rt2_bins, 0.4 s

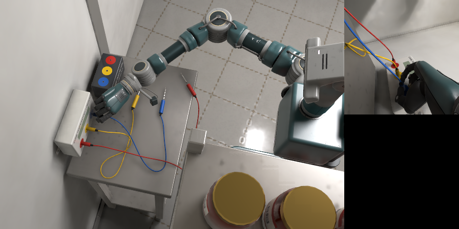R 719 98 95, 72 42 -56, -3 82 58, 1, tips 18 35 106, 21 57 108, 7 45 63, -11 43 56, -22 41 51. Base. Camera 392 529 1211, 6 -41 -91, -98 -22 3

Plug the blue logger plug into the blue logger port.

0 130 128 129 128 128 128 254 129 131 126 129 125 126 128 128 128 128 128 128 128 128 128 128 128 128
